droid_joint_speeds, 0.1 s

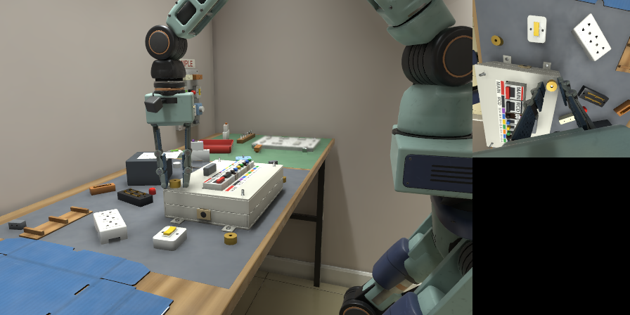R joints -29 41 -17 94 15 48 72, 540 154 871, 0 0 -100, 91 41 0, 34. Torso joints 339. Base. Camera 140 797 1093, 36 -90 -23, -93 -36 -2

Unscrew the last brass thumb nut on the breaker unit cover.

[-0.36, 0.10, -0.51, 0.01, 0.48, 0.10, 1.89, 0.76, 0.000, 0.000, 0.000, 0.00]
